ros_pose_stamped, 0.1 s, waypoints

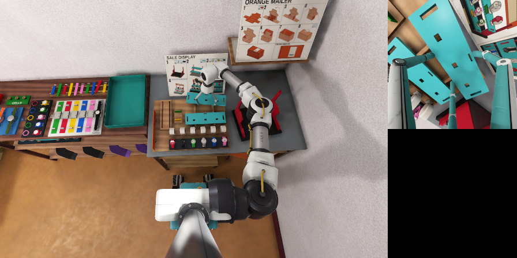R 666 -99 69, 0 0 -100, 41 -91 0, 106, tips 0 -57 199, 55 31 200, -51 30 200. Base. Camera 38 -7 1156, 36 0 -93, -2 -100 0
pose: {position: {x: 0.6661, y: -0.0986, z: 0.0693}, orientation: {x: -0.977, y: -0.212, z: 0.001, w: 0.000}}
gripper: {position: 0.1064}
thumb: {thumb_x: 0.0000, thumb_y: -0.0566, thumb_z: 0.1995}
index: {index_x: 0.0548, index_y: 0.0314, index_z: 0.1999}
middle: {middle_x: -0.0508, middle_y: 0.0300, middle_z: 0.1999}
base: {forward: 0.0000, left: 0.0000, turn_left: 0.000}

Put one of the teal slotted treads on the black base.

pose: {position: {x: 0.6611, y: -0.1002, z: 0.0905}, orientation: {x: -0.987, y: -0.158, z: 0.002, w: 0.000}}
gripper: {position: 0.0912}
thumb: {thumb_x: 0.0000, thumb_y: -0.0488, thumb_z: 0.1994}
index: {index_x: 0.0387, index_y: 0.0210, index_z: 0.1997}
middle: {middle_x: -0.0420, middle_y: 0.0294, middle_z: 0.1999}
base: {forward: -0.0001, left: -0.0006, turn_left: 0.000}
